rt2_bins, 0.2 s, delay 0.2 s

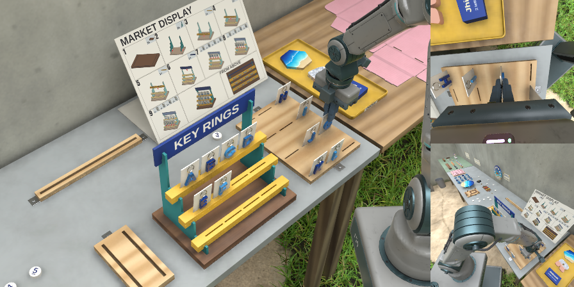R 177 -431 873, 3 -5 -100, -64 77 -6, 3. Base. Camera 516 672 1895, -2 -70 -71, -100 3 0

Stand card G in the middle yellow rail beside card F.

0 129 128 153 128 128 128 254 128 128 128
